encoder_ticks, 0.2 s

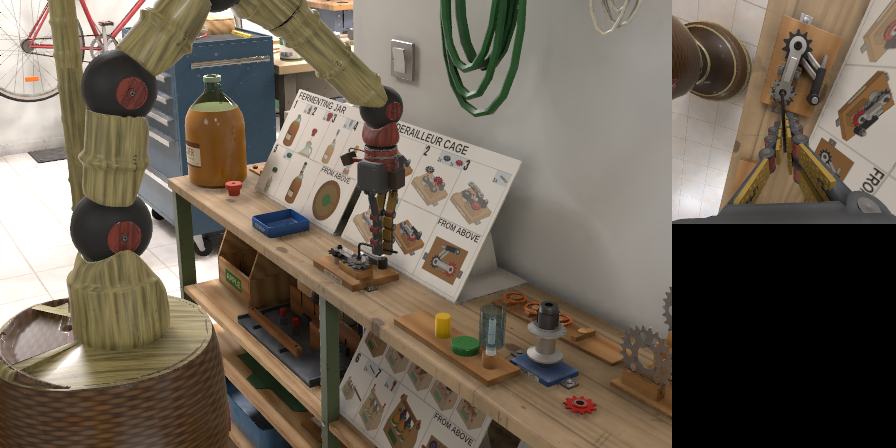R joints -22 9 27 97 0 47 71, 526 199 93, 0 -1 -100, 75 66 -1, 3. Torso joints 63. Base. Camera 155 -1301 708, 17 92 -35, 98 -19 -1
1798,2150,2351,3153,2044,2587,2856,3,63,0,0,2048

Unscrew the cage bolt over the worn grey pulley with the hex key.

1784,2173,2345,3125,2047,2592,2578,0,63,0,0,2048
